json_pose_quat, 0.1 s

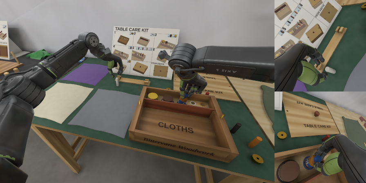R 532 -98 83, 0 0 -100, 70 -71 0, 12, tips 15 31 125, 24 59 126, 6 58 125, -10 43 56, -22 42 51. L 640 265 78, 0 1 -100, -86 51 0, 27, tips 15 -26 124, 24 -68 126, 6 -69 125, -10 -40 65, -21 -39 59. Base. Camera 107 21 414, 76 17 -63, 22 -97 0
{"right": {"position": [0.532, -0.098, 0.083], "rotation": [0.002, 0.925, 0.380, -0.002], "gripper": 0.012, "thumb": [0.015, 0.031, 0.125], "index": [0.024, 0.059, 0.126], "middle": [0.006, 0.058, 0.125], "ring": [-0.010, 0.043, 0.056], "little": [-0.022, 0.042, 0.051]}, "left": {"position": [0.640, 0.265, 0.078], "rotation": [0.003, -0.495, 0.869, 0.002], "gripper": 0.027, "thumb": [0.015, -0.026, 0.124], "index": [0.024, -0.068, 0.126], "middle": [0.006, -0.069, 0.125], "ring": [-0.010, -0.040, 0.065], "little": [-0.021, -0.039, 0.059]}, "base": [0.000, 0.000, 0.000]}

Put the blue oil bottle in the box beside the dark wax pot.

{"right": {"position": [0.533, -0.098, 0.081], "gripper": 0.000, "thumb": [0.018, 0.043, 0.121], "index": [0.022, 0.048, 0.122], "middle": [0.006, 0.056, 0.124], "ring": [-0.010, 0.042, 0.056], "little": [-0.021, 0.042, 0.051]}, "left": {"position": [0.639, 0.265, 0.074], "gripper": 0.029, "thumb": [0.015, -0.025, 0.125], "index": [0.024, -0.069, 0.126], "middle": [0.006, -0.069, 0.126], "ring": [-0.010, -0.040, 0.066]}}
